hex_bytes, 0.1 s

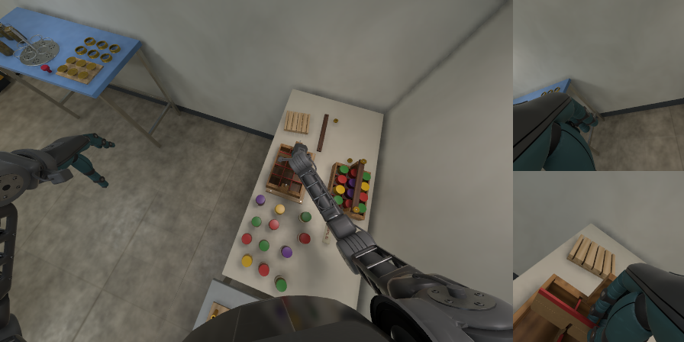R 201 827 381, 1 100 7, 34 -7 94, 0, tips 15 40 124, 24 53 125, 6 53 126, -10 43 56. L -411 432 178, 0 100 0, 18 0 -98, 96, tips 15 12 123, 21 -106 124, 4 -106 125, -13 -107 122. Base. Camera 1722, 0 94 34, 100 0 0

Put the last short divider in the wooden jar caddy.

8017FC82E800800800FFF800800800800800800800800800800800800800800800800800800000800800800800800800800800800800800800800800800
